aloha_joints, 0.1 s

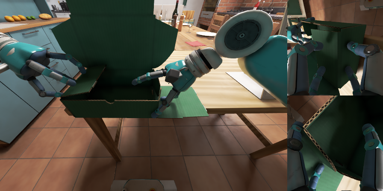R joints 24 21 -34 113 52 -78 52, 389 -32 808, 13 65 -75, 99 -4 14, 126, tips 0 -77 121, 72 0 124, 0 92 111, -43 0 120. L joints 19 53 -23 113 97 -69 -12, 379 196 857, 1 -77 -64, -69 46 -56, 66, tips 0 40 123, 39 0 123, 0 -39 123, -40 0 123. Torso joints 415. Base. Head 0 43. Camera 159 0 1012, 73 0 -68, 0 -100 0
[0.332, 0.928, -0.396, 1.977, 1.690, -1.206, -0.203, 0.52, 0.000, 0.040, 0.123, 0.039, 0.000, 0.123, 0.000, -0.039, 0.123, -0.040, 0.000, 0.123, 0.422, 0.370, -0.585, 1.967, 0.901, -1.363, 0.910, 1.00, 0.000, -0.077, 0.121, 0.072, 0.000, 0.124, 0.000, 0.092, 0.111, -0.043, 0.000, 0.120, 0.415, 0.000, 0.000, 0.000, 0.001, 0.750]

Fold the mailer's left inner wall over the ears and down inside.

[0.419, 0.958, -0.474, 2.053, 1.544, -1.238, -0.018, 0.53, 0.000, 0.040, 0.123, 0.040, 0.000, 0.123, 0.000, -0.039, 0.123, -0.035, 0.000, 0.122, 0.422, 0.366, -0.590, 1.956, 0.897, -1.357, 0.904, 1.00, 0.000, -0.073, 0.123, 0.072, 0.000, 0.124, 0.001, 0.085, 0.116, -0.051, 0.000, 0.120, 0.415, 0.000, 0.000, 0.000, 0.000, 0.749]
